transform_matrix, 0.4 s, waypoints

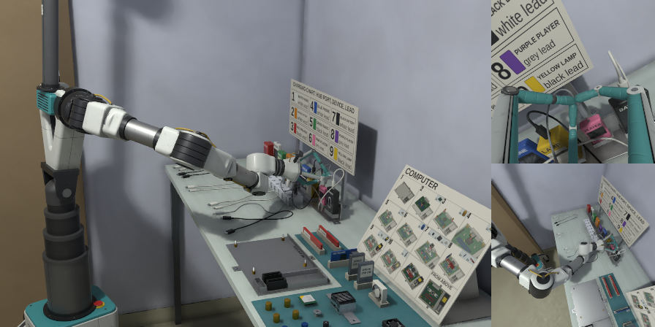R 801 -550 129, 93 -32 -20, -32 -40 -86, 1, tips 0 -2 167, 9 5 168, -7 4 167. Base. Camera -619 -1906 796, 57 76 -31, 80 -60 1
matrix: -0.199 -0.318 0.927 0.801 -0.861 -0.395 -0.321 -0.550 0.468 -0.862 -0.195 0.129; gripper: 0.001; thumb: 0.000 -0.002 0.167; index: 0.009 0.005 0.168; middle: -0.007 0.004 0.167
base: 0.000 0.000 0.000

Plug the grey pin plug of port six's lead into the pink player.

matrix: -0.181 -0.460 0.869 0.792 -0.879 -0.321 -0.352 -0.548 0.441 -0.828 -0.347 0.121; gripper: 0.000; thumb: 0.000 0.003 0.165; index: 0.004 0.002 0.165; middle: -0.004 0.003 0.165
